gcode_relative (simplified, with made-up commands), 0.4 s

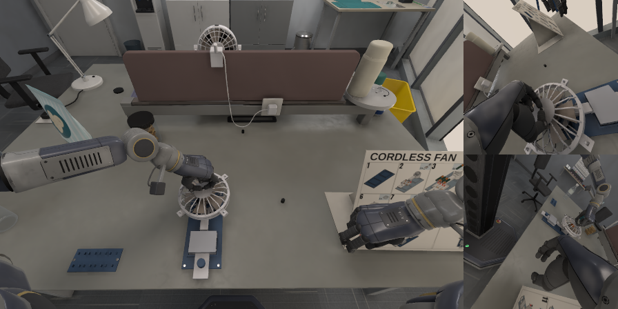R 267 -301 132, 0 0 -100, 0 100 0, 30, tips 15 24 124, 24 69 125, 6 69 125, -10 40 66, -21 39 60. L 438 85 104, 0 -2 -100, -24 97 -2, 0, tips 17 -36 106, 19 -56 108, 6 -44 67, -10 -42 60, -21 -40 54. Base. Head 0 48. Camera 112 -1 622, 67 0 -74, 0 -100 0

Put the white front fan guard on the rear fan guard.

T1 G91 G1 X0.0 Y0.0 Z0.0 A0.0 B0.0 C0.0 S30.5
T2 G91 G1 X0.1 Y0.5 Z-2.3 A0.0 B0.0 C0.0 S1.6
T2 M100 (thumb) -0.3 4.8 0.9
T2 M100 (index) -0.4 -5.3 1.5
